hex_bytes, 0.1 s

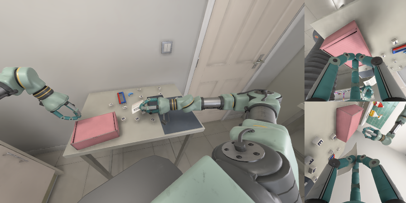R -54 393 392, -98 19 7, -18 -98 11, 0, tips 0 -8 146, 5 3 146, -5 4 146. L -392 407 344, 34 94 5, -36 9 93, 3, tips 0 9 147, 8 -4 147, -8 -5 147. Base. Camera 1405, 0 67 75, 100 0 0

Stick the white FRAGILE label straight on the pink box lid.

88382C92F7DD81E822EC8800800800800800800800800800800800800800800800FA3800800800800800800800800800800800800
